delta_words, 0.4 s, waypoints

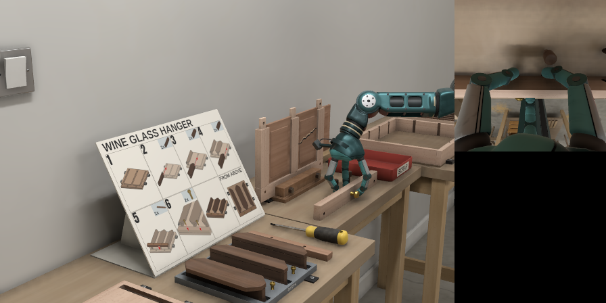R 329 551 1604, 4 100 -3, 91 -3 42, 47, tips 0 -31 152, 27 16 152, -28 16 152. Base. Camera 574, 0 26 96, 100 1 0

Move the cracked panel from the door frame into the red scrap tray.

R left 10 up 103 away 23 tipaway 3 tipleft 5 open 1t500500500i500500500m500500500 B500500500
